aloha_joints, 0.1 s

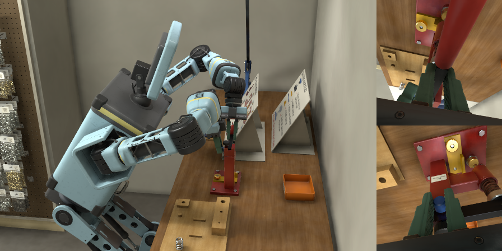R joints 149 19 -92 111 -79 87 -89, 443 -21 182, 23 1 -97, -1 100 0, 16. L joints -22 142 67 108 132 -56 -33, 480 73 187, 0 -49 -87, 100 1 -1, 14. Torso joints 315. Base. Camera 617 -1642 1041, -16 89 -42, 99 17 -3
[-0.381, 2.479, 1.162, 1.884, 2.301, -0.982, -0.575, 0.12, 2.592, 0.327, -1.606, 1.934, -1.373, 1.526, -1.548, 0.15, 0.315, 0.000, 0.000, 0.000]

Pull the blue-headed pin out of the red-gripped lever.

[-0.380, 2.479, 1.163, 1.884, 2.302, -0.983, -0.576, 0.00, 2.609, 0.326, -1.615, 1.947, -1.360, 1.514, -1.536, 0.00, 0.314, 0.000, 0.000, 0.000]
